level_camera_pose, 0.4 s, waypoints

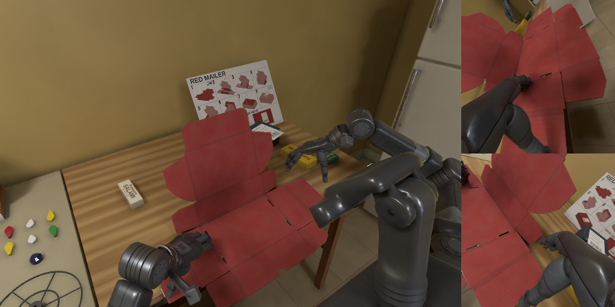R 235 572 704, -12 98 -14, -89 -5 45, 96, tips 15 -14 122, 21 107 124, 4 107 124, -13 108 121, -28 103 103. L -111 651 417, -8 98 16, -57 9 -82, 96, tips 15 29 113, 21 -123 114, 4 -123 115, -13 -124 111, -28 -118 91. Base. Camera 1496, -1 57 82, 100 2 0
R559643426488598486411495545096t500500500i500500500m500500500r500500500l500500500 L472663354492598516443509418096t500500500i500500500m500500500r500500500l500500500 B500500500

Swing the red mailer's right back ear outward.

R558643427488598485411496544096t500501500i501499500m500499500l500502498 L472663355t501494503i501500500m500501501l500499499
